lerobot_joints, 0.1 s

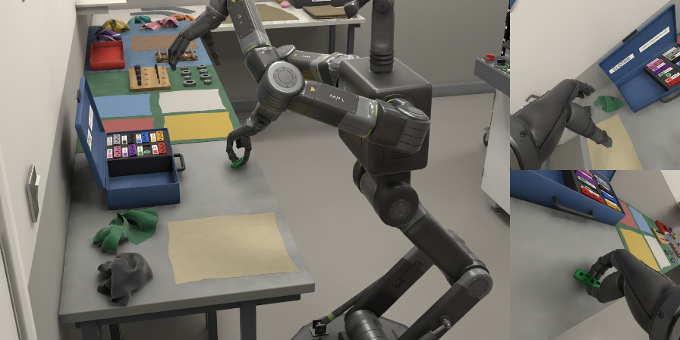R joints 72 71 -92 140 35 -95 112, 346 -312 876, 0 0 -100, 76 -65 0, 17, tips 15 30 125, 24 62 125, 6 62 125, -10 41 58, -21 41 53. L joints 110 -8 -50 63 50 -115 55, 499 -74 1282, 0 0 -100, -100 0 0, 96, tips 15 12 123, 21 -106 124, 4 -106 125, -13 -107 122, -28 -104 102. Torso joints 289. Base. Camera 680 1653 1808, -17 -88 -44, -98 20 -1
{"right_j1.pos": 72.2, "right_j2.pos": 71.4, "right_j3.pos": -92.3, "right_j4.pos": 139.9, "right_j5.pos": 34.8, "right_j6.pos": -95.4, "right_j7.pos": 111.8, "right_grip.pos": 18, "right_thumb_x.pos": 15.0, "right_thumb_y.pos": 30.5, "right_thumb_z.pos": 124.6, "right_index_x.pos": 23.8, "right_index_y.pos": 62.5, "right_index_z.pos": 125.1, "right_middle_x.pos": 6.0, "right_middle_y.pos": 62.1, "right_middle_z.pos": 125.4, "right_ring_x.pos": -9.7, "right_ring_y.pos": 40.9, "right_ring_z.pos": 57.7, "right_little_x.pos": -21.5, "right_little_y.pos": 40.6, "right_little_z.pos": 52.8, "left_j1.pos": 110.3, "left_j2.pos": -7.9, "left_j3.pos": -50.0, "left_j4.pos": 63.1, "left_j5.pos": 50.1, "left_j6.pos": -115.2, "left_j7.pos": 54.8, "left_grip.pos": 100, "left_thumb_x.pos": 15.1, "left_thumb_y.pos": 12.0, "left_thumb_z.pos": 123.1, "left_index_x.pos": 21.1, "left_index_y.pos": -105.7, "left_index_z.pos": 124.2, "left_middle_x.pos": 4.0, "left_middle_y.pos": -106.2, "left_middle_z.pos": 125.3, "left_ring_x.pos": -12.5, "left_ring_y.pos": -106.9, "left_ring_z.pos": 121.5, "left_little_x.pos": -28.1, "left_little_y.pos": -104.4, "left_little_z.pos": 102.2, "t1.pos": 289.4, "forward.pos": 0.0, "left.pos": 0.0, "turn_left.pos": 0.0}

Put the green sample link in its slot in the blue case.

{"right_j1.pos": 75.7, "right_j2.pos": 72.4, "right_j3.pos": -89.1, "right_j4.pos": 138.6, "right_j5.pos": 39.8, "right_j6.pos": -94.4, "right_j7.pos": 106.0, "right_grip.pos": 2, "right_thumb_x.pos": 16.8, "right_thumb_y.pos": 48.8, "right_thumb_z.pos": 118.7, "right_index_x.pos": 22.7, "right_index_y.pos": 54.6, "right_index_z.pos": 122.6, "right_middle_x.pos": 5.5, "right_middle_y.pos": 53.2, "right_middle_z.pos": 122.1, "right_ring_x.pos": -9.7, "right_ring_y.pos": 41.7, "right_ring_z.pos": 56.0, "right_little_x.pos": -21.3, "right_little_y.pos": 41.0, "right_little_z.pos": 52.0, "left_j1.pos": 110.3, "left_j2.pos": -7.9, "left_j3.pos": -50.0, "left_j4.pos": 63.1, "left_j5.pos": 50.1, "left_j6.pos": -115.2, "left_j7.pos": 54.8, "left_grip.pos": 100, "left_thumb_x.pos": 15.1, "left_thumb_y.pos": 12.0, "left_thumb_z.pos": 123.1, "left_index_x.pos": 21.1, "left_index_y.pos": -105.7, "left_index_z.pos": 124.2, "left_middle_x.pos": 4.0, "left_middle_y.pos": -106.2, "left_middle_z.pos": 125.3, "left_ring_x.pos": -12.5, "left_ring_y.pos": -106.9, "left_ring_z.pos": 121.5, "left_little_x.pos": -28.1, "left_little_y.pos": -104.4, "left_little_z.pos": 102.2, "t1.pos": 289.4, "forward.pos": 0.1, "left.pos": -0.1, "turn_left.pos": 0.0}
